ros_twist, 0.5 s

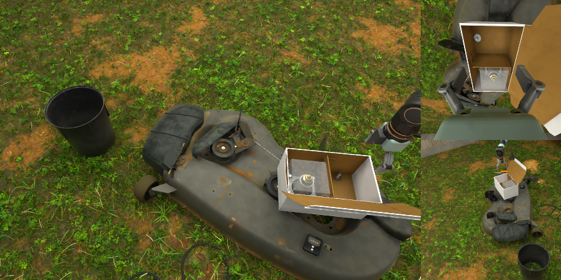R 240 -206 420, 0 0 -100, 0 100 0, 96. Base. Camera 735 268 1158, 2 -57 -82, -100 -5 1

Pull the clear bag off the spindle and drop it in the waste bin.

twist: {linear: {x: 0.000, y: 0.000, z: 0.000}, angular: {x: 0.00, y: 0.00, z: 0.00}}
gripper: {position: 0.096}
cmd_vel: {linear: {x: 0.192, y: -0.111}, angular: {z: 0.000}}
